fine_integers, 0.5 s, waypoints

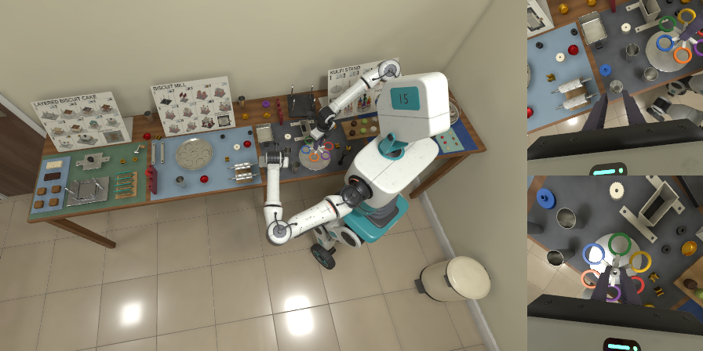R 384 16 916, 0 0 -100, 1 -100 0, 22. L 426 294 964, 27 -25 -93, -68 -73 0, 36. Base. Camera -60 744 2175, 35 -28 -89, -65 -76 -2
38383,1624,91650,31407,123,3,2227,42626,29390,96391,27487,-10831,5288,3567,0,0,0

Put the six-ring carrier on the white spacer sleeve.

38451,1494,90399,31415,146,3,16,42620,29402,96386,27487,-10830,5286,3567,0,-3,-5
